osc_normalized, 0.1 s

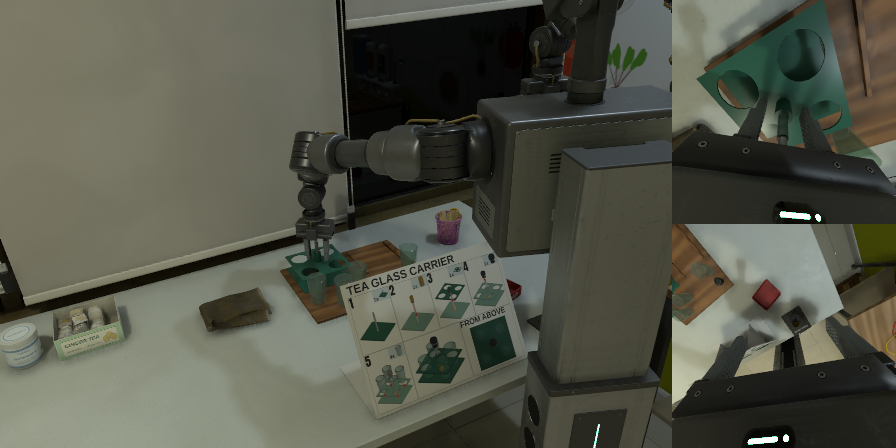R 380 -71 491, 0 0 -100, 0 -100 0, 110. L 549 527 82, 0 0 -100, -33 -94 0, 46. Base. Camera -916 509 913, 90 -3 -44, -7 -100 -7

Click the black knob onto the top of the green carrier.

[0.000, 0.000, 0.000, 0.000, 0.000, 0.000, -1.00, 0.002, 0.001, 0.092, 0.000, 0.000, 0.000, 0.16, 0.000, 0.000, 0.000]
